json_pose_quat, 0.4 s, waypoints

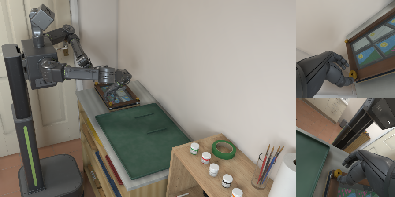R 441 -149 924, 0 0 -100, -93 36 0, 30, tips 13 18 105, 20 61 105, 5 61 105, -8 34 55, -18 33 50. L 441 160 925, 0 0 -100, -96 -29 0, 30, tips 13 -18 105, 20 -61 106, 5 -61 105, -8 -33 55, -18 -33 50. Base. Camera -143 -1773 2000, 40 75 -52, 90 -44 6
{"right": {"position": [0.441, -0.149, 0.924], "rotation": [0.002, 0.565, -0.825, 0.000], "gripper": 0.030, "thumb": [0.013, 0.018, 0.105], "index": [0.020, 0.061, 0.105], "middle": [0.005, 0.061, 0.105], "ring": [-0.008, 0.034, 0.055], "little": [-0.018, 0.033, 0.050]}, "left": {"position": [0.441, 0.160, 0.925], "rotation": [0.001, 0.803, -0.596, 0.001], "gripper": 0.030, "thumb": [0.013, -0.018, 0.105], "index": [0.020, -0.061, 0.106], "middle": [0.005, -0.061, 0.105], "ring": [-0.008, -0.033, 0.055], "little": [-0.018, -0.033, 0.050]}, "base": [0.000, 0.000, 0.000]}

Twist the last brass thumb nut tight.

{"right": {"position": [0.442, -0.150, 0.899], "gripper": 0.031, "thumb": [0.013, 0.017, 0.105], "middle": [0.005, 0.060, 0.105], "little": [-0.017, 0.033, 0.050]}, "left": {"position": [0.442, 0.160, 0.898]}}
